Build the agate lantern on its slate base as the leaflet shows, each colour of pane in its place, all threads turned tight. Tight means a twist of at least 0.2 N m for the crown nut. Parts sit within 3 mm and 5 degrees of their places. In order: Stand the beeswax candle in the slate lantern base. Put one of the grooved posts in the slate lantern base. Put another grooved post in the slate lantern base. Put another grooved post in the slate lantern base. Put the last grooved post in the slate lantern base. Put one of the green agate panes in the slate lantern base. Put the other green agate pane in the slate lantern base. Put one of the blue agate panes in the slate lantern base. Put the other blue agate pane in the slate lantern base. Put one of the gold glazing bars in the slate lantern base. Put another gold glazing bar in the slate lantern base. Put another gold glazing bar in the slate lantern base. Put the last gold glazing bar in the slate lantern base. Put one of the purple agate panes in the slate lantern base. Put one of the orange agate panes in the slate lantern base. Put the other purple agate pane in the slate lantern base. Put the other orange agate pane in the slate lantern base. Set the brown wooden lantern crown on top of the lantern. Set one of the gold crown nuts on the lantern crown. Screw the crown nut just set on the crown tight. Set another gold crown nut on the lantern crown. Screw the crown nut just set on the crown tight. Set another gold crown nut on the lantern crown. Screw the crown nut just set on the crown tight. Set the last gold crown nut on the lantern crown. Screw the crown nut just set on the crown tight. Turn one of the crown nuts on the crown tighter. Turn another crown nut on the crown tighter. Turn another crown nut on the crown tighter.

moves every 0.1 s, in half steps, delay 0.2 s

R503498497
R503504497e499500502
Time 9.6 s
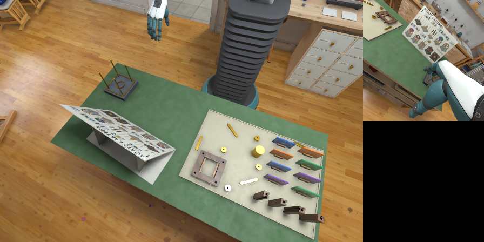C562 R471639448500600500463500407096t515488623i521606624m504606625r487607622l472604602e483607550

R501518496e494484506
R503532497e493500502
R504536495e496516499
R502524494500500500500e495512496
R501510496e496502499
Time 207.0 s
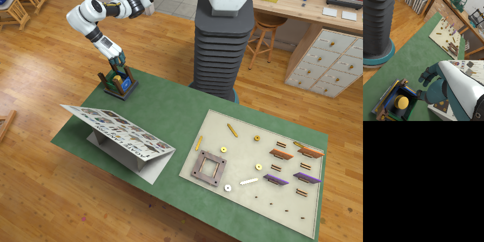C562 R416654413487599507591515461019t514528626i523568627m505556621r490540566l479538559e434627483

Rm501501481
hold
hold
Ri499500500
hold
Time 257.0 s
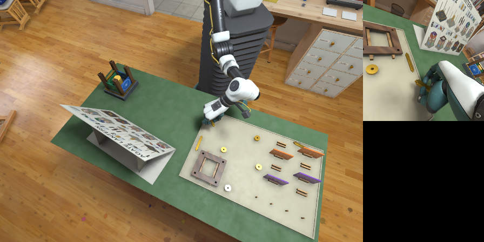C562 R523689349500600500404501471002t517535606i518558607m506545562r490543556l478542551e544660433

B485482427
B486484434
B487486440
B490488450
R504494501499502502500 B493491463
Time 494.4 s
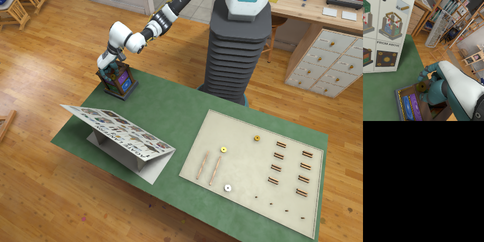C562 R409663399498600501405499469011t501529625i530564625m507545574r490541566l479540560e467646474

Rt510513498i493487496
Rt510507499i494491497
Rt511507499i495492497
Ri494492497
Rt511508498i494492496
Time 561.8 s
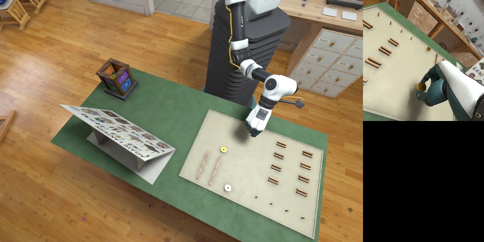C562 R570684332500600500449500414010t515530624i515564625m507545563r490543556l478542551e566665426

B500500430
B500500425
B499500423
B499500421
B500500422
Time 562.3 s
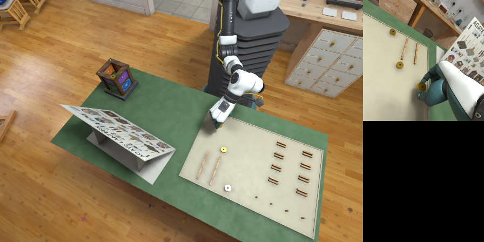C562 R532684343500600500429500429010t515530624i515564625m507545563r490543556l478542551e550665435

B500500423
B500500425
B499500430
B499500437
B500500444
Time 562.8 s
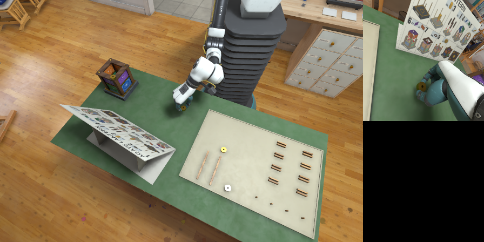C562 R491684368500600500412500453010t515530624i515564625m507545563r490543556l478542551e535665450

B500500454
B500500463
B500500474
B500500485
hold
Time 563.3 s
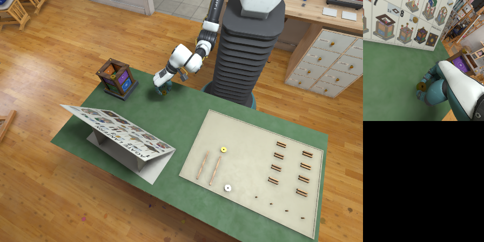C562 R469684390500600500404500471010t515530624i515564625m507545563r490543556l478542551e528665463

hold
hold
hold
R483478514
R461458526500498500500
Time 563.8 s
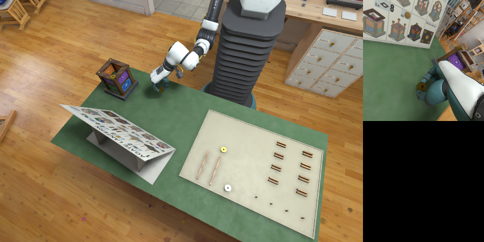C562 R466684394500600500404500474010t515530624i515564625m507545563r490543556l478542551e527665465

R438436538
R427426547500498500500
R422418549500498500500
R420418551502496501500
R417422552
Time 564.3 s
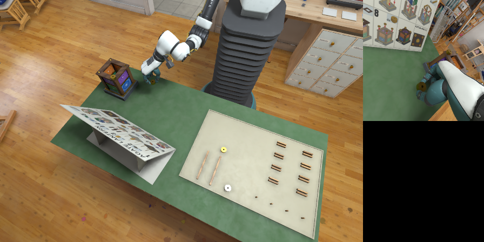C562 R454673400500600500404500473010t515530624i515564625m507545563r490543556l478542551e514662468

R415430553500498500500
R409442558499498502500
R411462558499496502500
R435500543
R463532524
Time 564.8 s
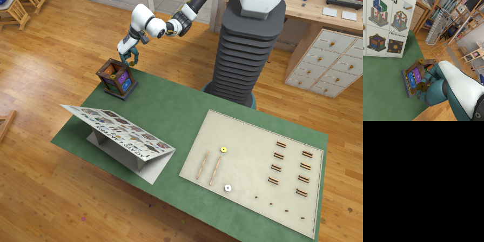C562 R430654414500600501405500470010t515530624i515564625m507545563r490543556l478542551e491649479

R487540509
R499528504
R504512501
hold
hold
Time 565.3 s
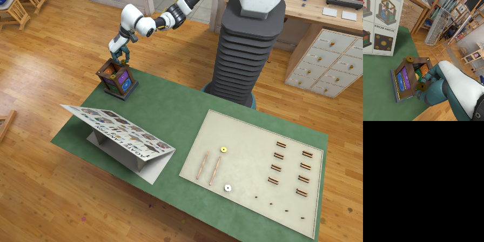C562 R420660420499600501405500469010t515530624i515564625m507545563r490543556l478542551e486647488

hold
hold
R504498501502500499500
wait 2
R501500502
R501504502
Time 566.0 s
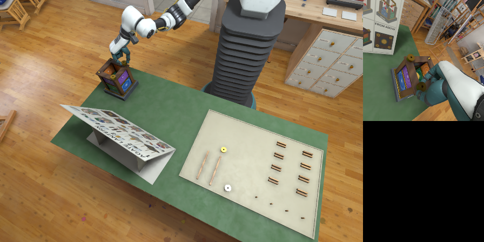C562 R420661420500600502405501469010t515530624i515564625m507545563r490543556l478542551e486647487

R503506503
R504504501
hold
Rt500511498i502488497
R502496501
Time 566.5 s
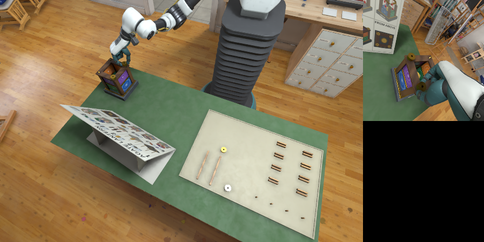C562 R420663421500600502405500469010t516530624i515564625m507545563r490543556l478542551e486647488

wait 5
Rt501506498i501494498m500500501r500500501l500500501
R503496503t500496500i500504500m500500502r500499502l500499502
Rt498495500i501505500m500500503
Rt493497500i507503500r500499502l501499502
R502496501t488502500i512498500m500500503r500500502
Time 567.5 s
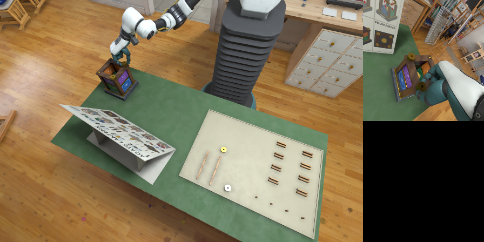C562 R420663421500600502405500469012t516528624i516566625m507545564r490542557l478541552e486647488

Rt486506500i514494500r500500502l501500502
Rt490508500i509492500
Rt498509500i502491499m500500501r500500501
Rt506512499i495488497r500500501l500500501
Rt510513499i493487497m500500501
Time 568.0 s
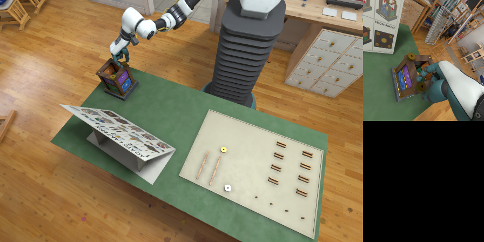C562 R420663421500600502405501469007t500532625i531562626m507545567r490542560l479541555e486647488

Rt511507500i494491498
Rt511507499i495492497
Rt511507498i494492496r500500501
Rt511508498i494491496m500500501
Rt512509497i494491496
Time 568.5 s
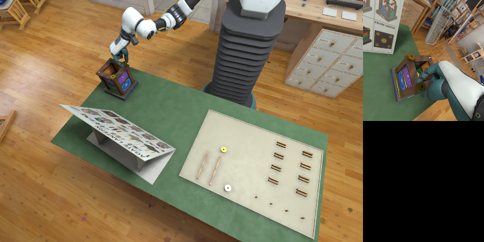C562 R420663421500600502405500469003t504534625i527559626m507545568r490542561l478540555e486647488

Rt512510497i494490496
Rt512512496i494490496
Rt511513496
Ri498488496l501500501
Rt504499500i498501500
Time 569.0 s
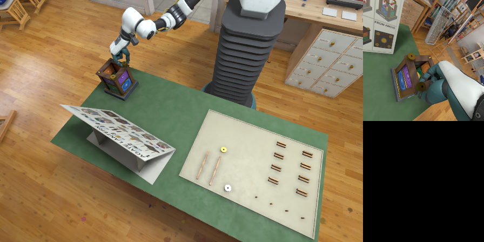C562 R420663421500600502405500469009t512530625i518563626m507545569r490542562l478540556e486647488

Rt502496500i498504500
Rt501496500i499505500
Rt496497500i503503500
Rt489500500i510500500
Rt484505500i514495500
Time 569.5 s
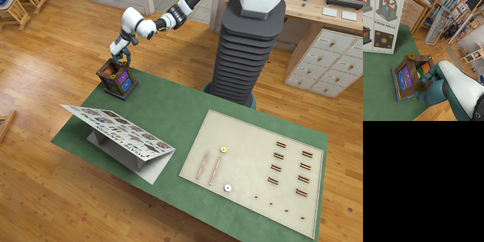C562 R420663421500600502405500469015t516526625i515567626m507545569r490542562l479540556e486647488

Rt486508500i513493500
Rt494509499i506492499
Rt504511499i498489498
Rt510513498i493487496
Rt512508499i494490497
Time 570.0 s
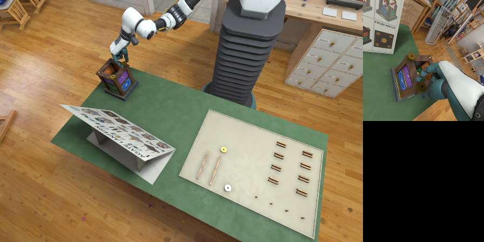C562 R420663421500600502405501469004t500533625i531560626m507545569r490542562l479540556e486647488

hold
Rt511507499i495491497
Rt511508498i494491496
Rt512509497i493491496
Rt513510497i493491496
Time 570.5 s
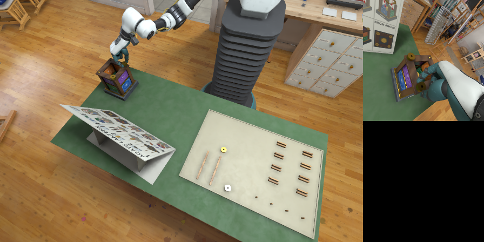C562 R420663421500600502405500469003t504534625i527559626m507545569r490542562l479540556e486647488

Ri493490496
Rt512512496
Ri497488496
Rt505500499i498500500
Rt502498500i498503500
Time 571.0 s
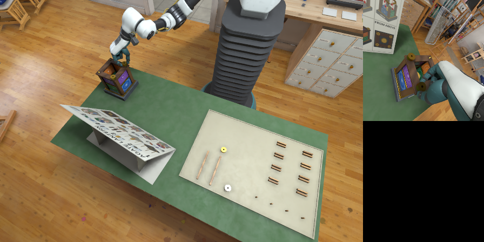C562 R420663421500600502405500469010t513529625i517563626m507545569r490542562l479540556e486647488

Rt502496500i499505500
Rt498497500i501504500
Rt492499500i507501500
Rt486503500i513497500
Rt484507500i514493500
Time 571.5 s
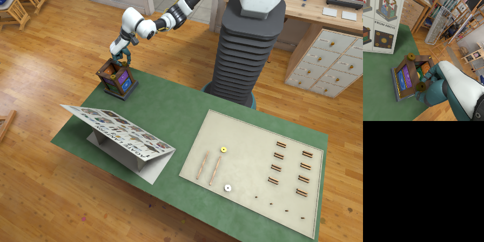C562 R420663421500600502405500469016t516526625i516568626m507545569r490542562l479540556e486647488

Rt490508500i509492500
Rt500510499i501490498
Rt508513499i495488497
Rt511513498i493487496
Rt511508499i494491497
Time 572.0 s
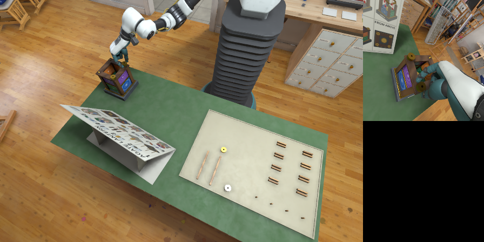C562 R420663421500600502405500469002t501535625i530559625m507545569r490542562l479540556e486647488

Rt511507499
Rt511507498i494491496
Rt512508498i494491496
Rt512509497i493491496
Rt512511497i493490496
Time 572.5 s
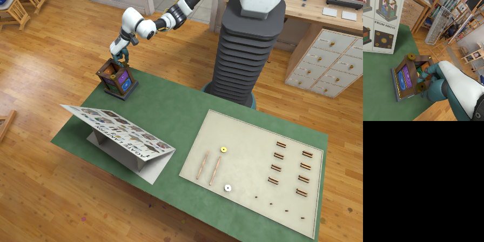C562 R420663421500600502405500469004t504533625i526560626m507545569r490542562l479540556e486647488

Rt512512496i494489496
Rt511513496i496488496
hold
Rt504499500i498502500
R504496501t502496500i499505500
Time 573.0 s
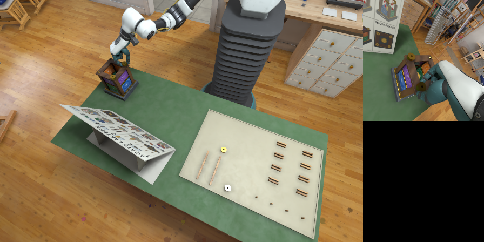C562 R420663421500600502405500469010t514529625i516563626m507545569r490542562l479540556e486647488

Rt500496500
Rt494497500i505503500
Rt487501500i511499500
Rt484506500i515494500
Rt488509500i512492500
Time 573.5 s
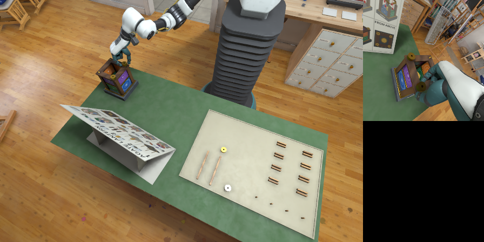C562 R420663421500600502405500469017t514525625i518568626m507545569r490542562l479540556e486647488

Rt496510499i504491499
Rt505512499i496489498
Rt510513498i493487496
Rt511508499i494490497
Rt511507499
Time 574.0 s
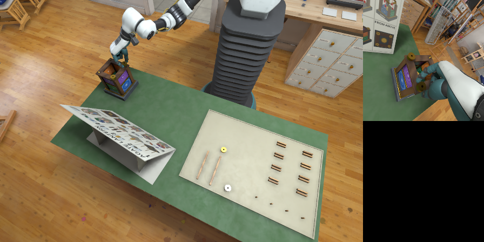C562 R420663421500600502405500469001t501535625i529559626m507545569r490542562l479540556e486647488

Rt511507499i494491497
Rt511508498i493491496
Rt512509498i493491496
Rt513510497i494490496
Ri494489495
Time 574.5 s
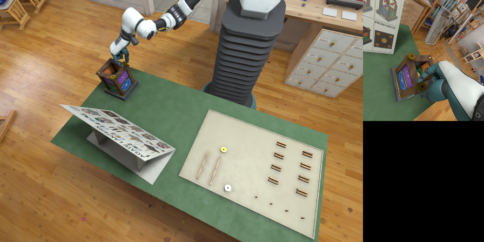C562 R420663421500600502405500469005t505533625i525561626m507545569r490542562l479540556e486647488

Rt512512496i495488496
hold
Rt505500499i498501500
Rt502497500i499503500
Rt501496500i499504500
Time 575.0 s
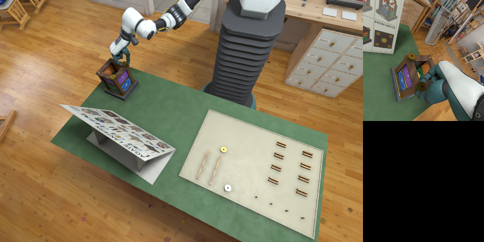C562 R420663421500600502405500469010t516530625i516564626m507545569r490542562l479540556e486647488

Rt497497500i502503500
Rt490499500i508501500
Rt485504500i514496500
Rt485507500i514493500
Rt492509499i508492499
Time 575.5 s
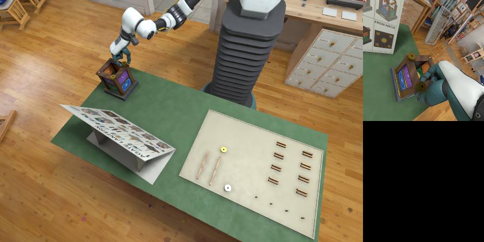C562 R420663421500600502405500469016t511526625i520568626m507545569r490542562l479540556e486647488

Rt501511499i499490498
Rt509513499i494488497
Rt510512499i493488497
Rt511507499i494491497
Rt511507499
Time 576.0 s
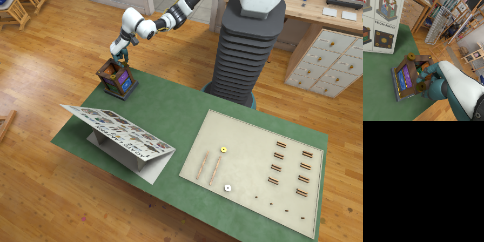C562 R420663421500600502405500469001t502535625i529558626m507545569r490542562l479540556e486647488

Rt512507498i494491496
Rt512509498i494491496
Rt512510497i493490496
Rt512511497i494490496
Rt512512496i495488496
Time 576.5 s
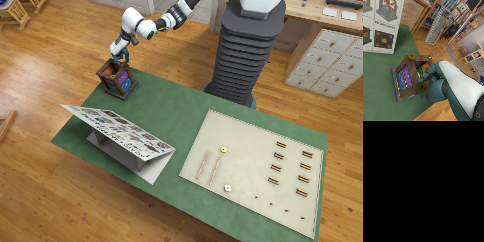C562 R420663421500600502405500469006t506532625i524561626m507545569r490542562l479540556e486647488

Rt511513496
Ri499487496
Rt503498500i498502500
Rt501495500i498505500
Rt499496499i500504499
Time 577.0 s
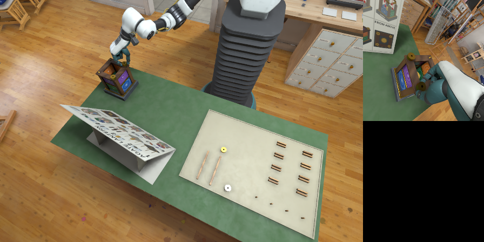C562 R420663421500600502405500469010t516530625i516564626m507545569r490542562l479540556e486647488

Rt493498499i506502499
Rt486502500i512498500
Rt484506500i515494500
Rt489508500i511492500
Rt498510500i502491499
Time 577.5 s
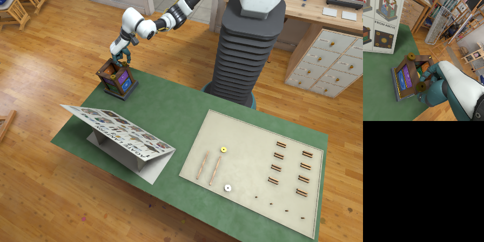C562 R420663421500600502405500469015t507526625i524567626m507545569r490542562l479540556e486647488

Rt506512499i495489498
Rt510513499i493487497
Rt511508499i494490497
Rt511507499i495491497
Rt511507498i494491496
